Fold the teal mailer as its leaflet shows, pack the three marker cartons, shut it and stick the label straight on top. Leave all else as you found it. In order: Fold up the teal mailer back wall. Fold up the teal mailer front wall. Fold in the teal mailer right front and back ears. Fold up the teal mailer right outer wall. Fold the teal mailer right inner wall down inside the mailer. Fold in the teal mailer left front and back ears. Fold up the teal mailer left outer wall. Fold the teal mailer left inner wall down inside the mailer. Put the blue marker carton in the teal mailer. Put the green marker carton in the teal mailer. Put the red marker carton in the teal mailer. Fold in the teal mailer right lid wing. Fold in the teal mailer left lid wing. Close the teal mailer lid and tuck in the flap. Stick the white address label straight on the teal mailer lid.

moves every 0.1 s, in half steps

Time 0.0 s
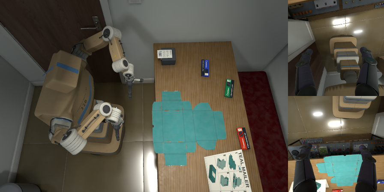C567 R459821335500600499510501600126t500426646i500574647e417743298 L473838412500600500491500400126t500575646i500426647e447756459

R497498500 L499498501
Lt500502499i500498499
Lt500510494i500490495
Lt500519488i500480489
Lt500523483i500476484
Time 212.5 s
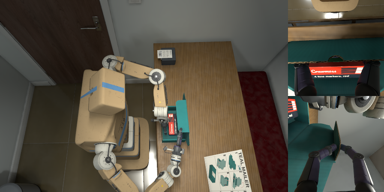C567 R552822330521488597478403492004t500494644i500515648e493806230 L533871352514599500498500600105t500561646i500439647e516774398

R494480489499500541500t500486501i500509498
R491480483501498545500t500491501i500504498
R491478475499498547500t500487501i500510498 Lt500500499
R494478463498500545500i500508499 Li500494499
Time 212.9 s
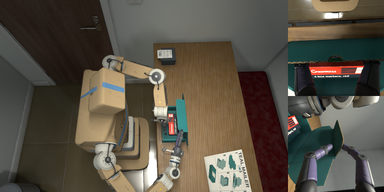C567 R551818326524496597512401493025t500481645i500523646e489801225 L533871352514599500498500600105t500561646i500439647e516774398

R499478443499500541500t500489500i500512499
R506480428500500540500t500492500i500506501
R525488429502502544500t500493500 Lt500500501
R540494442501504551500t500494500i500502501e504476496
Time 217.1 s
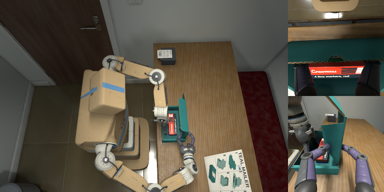C567 R561839331497531595600500503029t500476645i500521646e508797244 L533871352514599500498501600106t500562646i500439646e516774398

R503498520 Lt500494501i500507502
R504498516t500504499i500493498 Lt500495501i500506501
R504498516t500504499i500495499 Lt500496501i500504501
R504496516t500504500 Lt500497501
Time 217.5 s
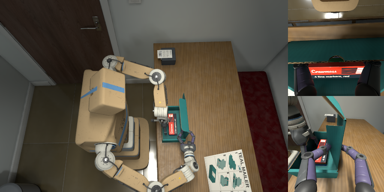C567 R562839333497531595600500503019t500480644i500516644e509797247 L533871352514599500498500600106t500562646i500439646e516774398

R503498514t500504500i500496500 Li500503501
R503498511t500504500i500495499 Lt500498501
R504498510t500505499i500493498 Li500502501
R503498508t500506499i500492498
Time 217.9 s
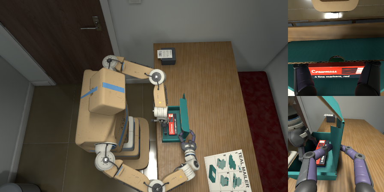C567 R563839335497531595600500503011t500484644i500511644e510797249 L533871352514599500498500600106t500562646i500439646e516774398

R503498508t500507498i500492498 Lt500498500
Rt500507498i500492498 Li500501501
R499496504t500507498i500491497
R496496501t500508498i500491497
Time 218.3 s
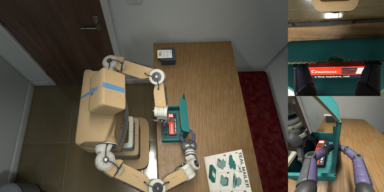C567 R564839336498531595600500503004t500487644i500508643e511797250 L533871352514599500498501600106t500562645i500439646e516774398

R493496499t500509497i500489496
R493496496t500510497i500487495
R493498493t500504498i500493497
R493498490t500499500i500500499
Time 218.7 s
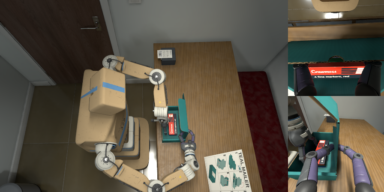C567 R563839335498531595600500503004t500488644i500509645e510798248 L533871352514599500498501600106t500562645i500439646e516774398

R491498489t500498499i500501499
R491498489t500496500i500502499
R493498490t500500499i500499499
R493498490t500499499i500499499
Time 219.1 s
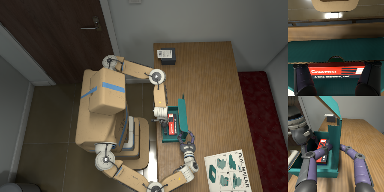C567 R562839332498531595600500502014t500483645i500514645e509797246 L533871352514599500498501600106t500562645i500439646e516774398

R493498487t500488500i500513500
R494498483500502500500t500484501i500517501
R496498482t500484501i500518501
R496498482500502500500t500485501
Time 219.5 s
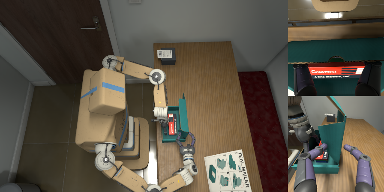C567 R561839329499531595600500501048t500467645i500531646e507797243 L533871352514599500498501600106t500562645i500439646e516774398

R497496480500502500500t500484500i500509501
R498496479500504500500t500490500
R497496475t500498500i500506500
R494496466500504500500t500503501
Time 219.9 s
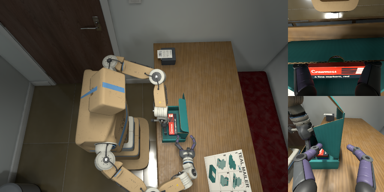C567 R561839323501531595600500499066t500456646i500538647e505797240 L533871352514599500498501600106t500562645i500439646e516774398

R492492456500504500500
R491490444500506500500t500502500i500502500
R491490452
R494494475
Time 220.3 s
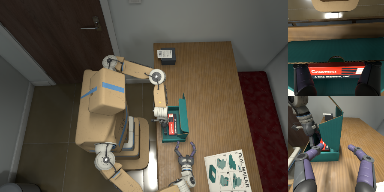C567 R560838313504530595600500496065t500459646i500541647e500796233 L533871352514599500498501600106t500562645i500439646e516774398

hold
hold
R456498499476474493500t500497500i500503500e517448503 L496476504e497480497
R414498497453446485500t500494500i500506500e533400512 L496438504e497452503
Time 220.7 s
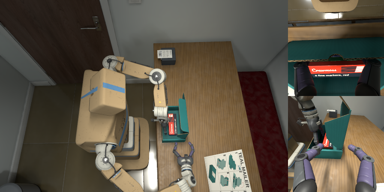C567 R554838312494540592600497507068t500457646i500542647e501793233 L533869352514599500498500600104t500561646i500440647e516773398

R392496493442434482500 L497408506500498500500t500500501i500500501
R390498496440430481500t500495500i500505500 L494404511499494504500i500501500
R405500511442430477500t500496500i500505500 L492416531497480514500t500496501i500507501
R423502533442430471500t500495500i500506500 L491428555493464527500t500496500i500503500e506464565
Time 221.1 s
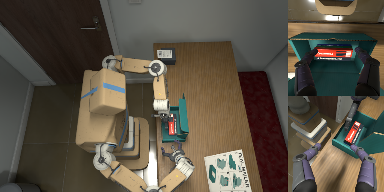C567 R533840312467574558584494554081t500451646i500548647e508771240 L532850356508600499488502599099t500559647i500443647e515761404

R453506563447432465500t500495500i500505500 L488448584488446541500t500495500i500506501e511482600
R474510589453430460500t500495500i500505500 L487460602482434550500t500487500i500519500
R491514609460432455500t500495500i500505500 L489468615475430551500t500498499i500503499
R500518617467432448500e509450688 L489472620467428548500t500500499i500501499
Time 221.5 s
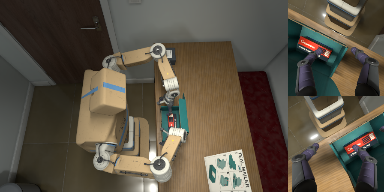C567 R530843329475595517547497588093t500444646i500555647e516757270 L529843376480596481445505583081t500551646i500453647e517761430

R504522616474432444500t500495500i500505500 L490480622461428543500t500502499
R504528610481432442500i500504500 L496484622458428540500t500498500i500501500
R504540590490444451500t500496500i500505500 L508488609458432534500t500495500i500502500
R502552564494458463500 L524490593459434530500t500493501i500511500
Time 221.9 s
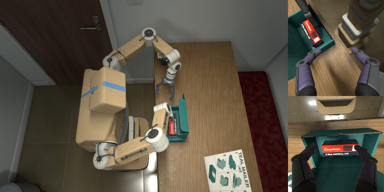C567 R532850349508600500504500600103t500440646i500560647e512752301 L530839399476578442411505544081t500550646i500452647e503773467

R502566533498478479500e503552545 L546492573461440523500t500497500i500502500e436540571
R500578511e517576517 L564492560462442516500t500493500i500510499
R499578499e518578504 L583494544465446507500t500501500i500497500
R499570496e514570500 L597498533468448505500t500503500i500498500
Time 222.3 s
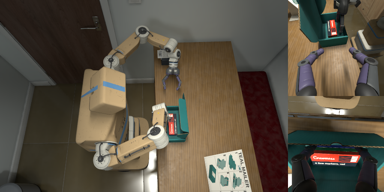C567 R533866352514599500497501600105t500439646i500561647e514765307 L545838411497558418400502504071t500545646i500458647e491781478

R497552497e510554501 L604498523469454500500t500502500i500495500
R497536497 L605496513469458498500t500499500i500499500
R497520497 L603496500472466495500
R497514497 L600500489474474495500t500499500
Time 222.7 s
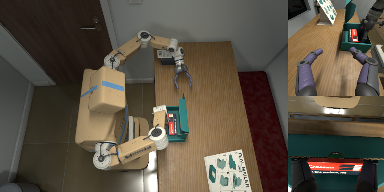C567 R533871353514599501497500600105t500439646i500560646e515772307 L567837413520539410402500478074t500546646i500455647e494789475

R497514497e501520504 L585498471480482495500t500494499i500510499
L560498455487488496500t500496500i500504500
L529498442494496497500t500494499i500510499
L509496436497502497500t500499500i500498500
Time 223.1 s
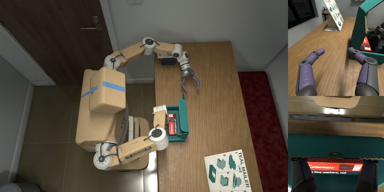C567 R533871353514599501497500600105t500438646i500560646e515773307 L578837405526531409404500473061t500540646i500463646e501795466

L499496455i500498500
hold
Rt500501501
Ri500501501
hold
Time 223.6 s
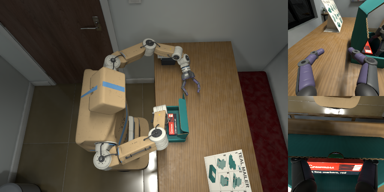C567 R533871353514599501497500600105t500438646i500560646e515773307 L578837401526531408404500473064t500541646i500460646e502796465

hold
Ri500502501 L497498494
L497496492
hold
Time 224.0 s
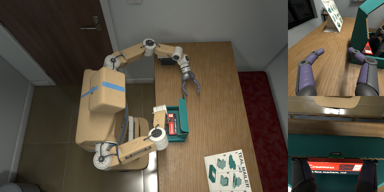C567 R533871353514599500497500600105t500438646i500560647e515773307 L578837401526531408404500473065t500541646i500460646e502796465

hold
hold
L482504490
Ri500502500 L463510483500502500500
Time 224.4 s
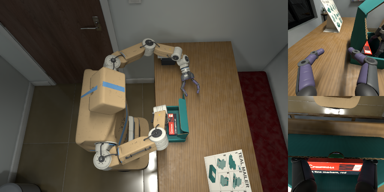C567 R533871353514599501497500600105t500438646i500560647e515773307 L576838399526531408404500473065t500541646i500460646e501797465

Rt500502500 L449508484500504500500
L447502485500508500500t500501500
L450500479500512500500
L454500472500514500500
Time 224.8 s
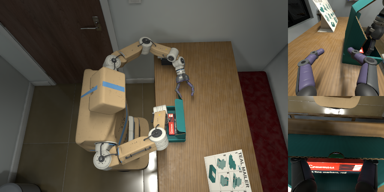C567 R533871352514599501497500600105t500439645i500561646e516773307 L567839396520531407402501479063t500540646i500460646e496799470

Rt500502501 L460500464499516501500
L467498457499516501500t500503501i500501500e515494487
L477496449500516500500
L484494448500516500500t500501501
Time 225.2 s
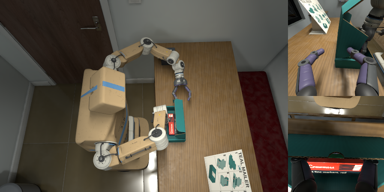C567 R533871352514599500497500600105t500438646i500561646e515773307 L561839387510531405401500490062t500538646i500460646e498799469

Rt500502501 L489496448500512500500t500495499i500509499
L494496452500510500500t500487498i500519497
L497496458500506500500t500478495i500531492
Rt500502501 L501498465500504500500t500476493i500532489
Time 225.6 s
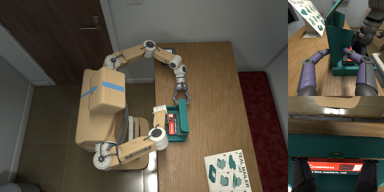C567 R533871352514599500497500600105t500439646i500561646e515773307 L559839379503531405400500496025t500523643i500481642e502799463

L503498472t500480495i500524492
L501496473t500507503i500492505
L501496476t500506504i500493506
Rt500502501 L501498479t500503502i500499503
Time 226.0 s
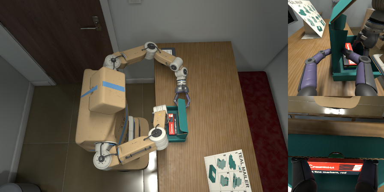C567 R533871353514599500497500600105t500439646i500561646e515773307 L560839375502531405400500497022t500521644i500482644e504799460

Ri500502501 L505498483t500491497i500514495
L507498484t500484493i500525488
L504498484t500480491i500528484
L503496486i500522488
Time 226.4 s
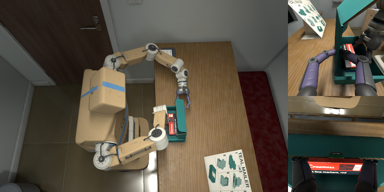C567 R533871352514599500497500600105t500439646i500561647e515773307 L562839372503531405400500497002t500513641i500494640e506800458

L503496489t500481492i500523489
L504496487
L503496486t500481492i500524488
Ri500503500 L503496483t500481491i500526486
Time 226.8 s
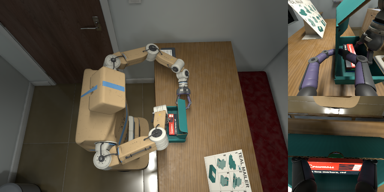C567 R533871352514599500499500600105t500438646i500560647e516773307 L563839371503531405400500497002t500512642i500493641e507799457

Lt500480490
Rt500504501
Ri500502500
L494496494t500481491
Rt500505501 L493496499t500483491i500525486
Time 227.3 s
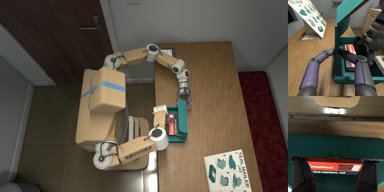C567 R533871352515599500499500600108t500437646i500562647e515773307 L563839371503531405400500497001t500511642i500493642e507799456

L490498502t500487494i500519490
Rt500506501i500501500 L490498504t500496498i500507497
L490496507t500501500i500499500
L492496509t500503500i500498500
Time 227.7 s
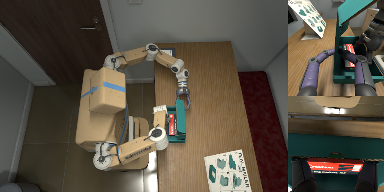C567 R533871352515599500499500600108t500438646i500563646e515773307 L562839371503531405400500497004t500512643i500491643e506800458

Ri500499501 L492498511t500500499i500501499
L492498511t500501499i500501498
Rt500506501i500498501 L492498511t500505500i500496499
L493498513t500515502i500487501
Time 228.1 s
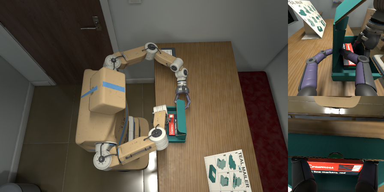C567 R533871352515599500499500600108t500438646i500562646e515773307 L561839374503531405400500497016t500517643i500484644e504800460

Ri500498501 L495498517500498500500t500514502i500488502
L495498520t500521502i500480502
Rt500507501i500497501 L496498521500498500500t500516501i500489502
L496496521500498500500t500513500i500490501
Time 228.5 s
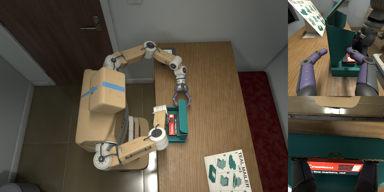C567 R533871352515599500499500600108t500437646i500562646e515773307 L560839378504531405400500496056t500539646i500466646e502800463

Rt500508501 L496496521500496500500t500504500i500494500
Ri500497502 L493494530i500495500
L492494540501496499500t500499500i500496500
Ri500496502 L491492550500494500500t500498500
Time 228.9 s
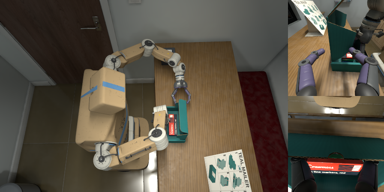C567 R533871352515599500499500600108t500438646i500562646e515773307 L559838385507531405400500493066t500543646i500461646e499799467

Rt500508502 L488492555500494500500
Ri500495502 L492492537
Rt500509502 L496494513
hold
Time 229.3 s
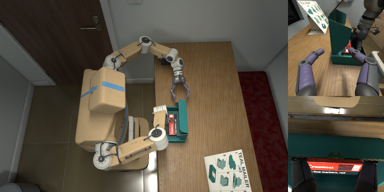C567 R533871352515599500499500600108t500437646i500562647e515773307 L558837393509531405400500490065t500542646i500460647e495798471

Rt500507501i500496501
R494508500i500491501
R494480500t500510502i500485502
R493444499t500513502i500482502 L499494499t500499500i500502500
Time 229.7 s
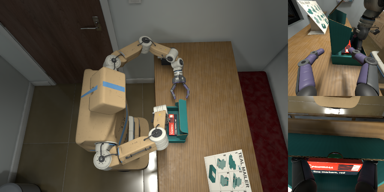C567 R533871352514599500498500600104t500439646i500560647e515772307 L558838393509531405400500491065t500542646i500460647e495798471

R496416496t500496499i500504499 L501482496501500501500i500501500
R496412493501502501500t500493498i500510498 L504466490504502504500
R496418479503512511500 L513438484509504508500t500493500i500510499e530454484
R494432458504526521500t500501500i500501500 L521414481510506513500t500495500i500505500e544434473
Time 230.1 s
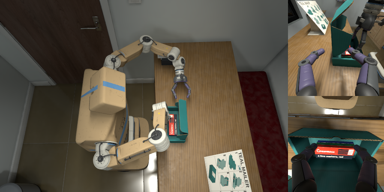C567 R532854351512599501501499600101t500440646i500558647e515762302 L560831391507533406400497492061t500540646i500462646e498794470

R492444434507542532500i500499500 L527400478510508513500t500496500e549424458
R490456412512554542500t500505500i500496500e514490402 L524404473510508513500t500493499i500510499e550424449
R492466400516562546500t500508500i500493501e510504378 L519420463510506513500t500497500i500501500e545432443
R493472393523566548500t500504500i500496500e501522356 L515434450507504513500t500494499i500509498
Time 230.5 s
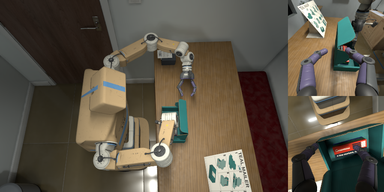C567 R531844335487599509537496593093t500446646i500555647e518759281 L565813386499540408401488496045t500532645i500471646e507779462

R496480390529564545500i500497500e487540339 L508460435504502510500t500501501i500497501
R497482388534564542500t500500499i500497499e466546335 L505478424502502510500t500500501i500498501
R499486387537566539500t500501500i500497500 L502492415502500510500
R499486390537564536500t500503500i500496500 L500496414500500508500i500499500
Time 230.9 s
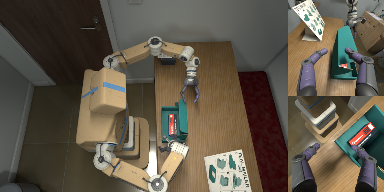C567 R530840314471586541575494565086t500448646i500550647e511767247 L567808372494542409402480498046t500532646i500469647e513775451

R499488401533556532500t500504500 L500498414499500507500
R498492425526544525500t500507501i500488500 L499500426500500506500
R498494459516526515500t500502500i500499500 L499500455
R497496486506510506500t500507500i500487499 L497498486499498501500
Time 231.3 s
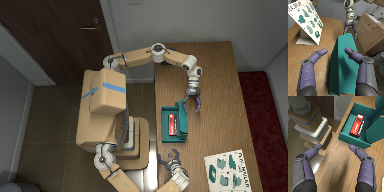C567 R530839298474571565593499537073t500453646i500543647e498775228 L568808356492542410403476498046t500532646i500469646e517776440

Rt500498500i500504500
Rt500498500i500505500
hold
hold
